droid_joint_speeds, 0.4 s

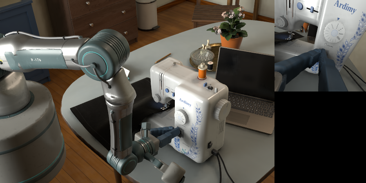R joints 70 75 110 116 83 -4, 415 -414 865, 98 -10 -15, -10 -100 0, 0. Torso joints 286. Base. Camera -312 -979 1683, 58 59 -57, 68 -73 -7

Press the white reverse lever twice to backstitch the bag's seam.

[0.00, -0.06, 0.06, 0.00, 0.00, 0.01, 1.00, 0.000, 0.000, 0.000, 0.000]
